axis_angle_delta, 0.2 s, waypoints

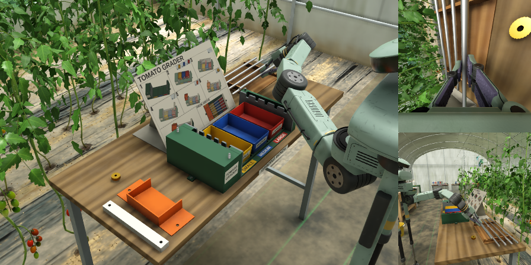R 820 -520 83, 67 0 -74, -74 0 -67, 11. Base. Camera -1 949 957, 51 -62 -59, -77 -63 0

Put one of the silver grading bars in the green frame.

position: -0.6 3.3 3.9; rotation: 0.56 0.46 0.69 0.8; gripper: 0.0
